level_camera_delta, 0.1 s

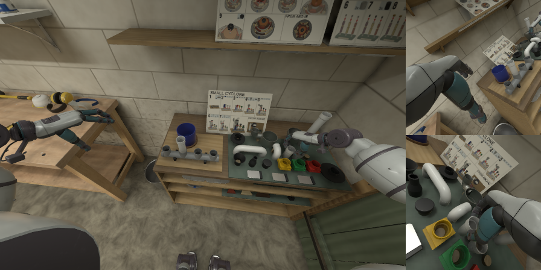R 520 652 456, 1 100 1, -40 0 92, 38, tips 21 30 152, 30 89 154, 5 88 153. L -435 419 373, 24 91 34, -54 41 -74, 119, tips 21 14 152, 30 -130 154, 6 -130 154. Base. Camera 754, 0 75 66, 100 0 0

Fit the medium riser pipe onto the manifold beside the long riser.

R500499500500500500485t504534489i499474493m501488497 L500500500 B500500500
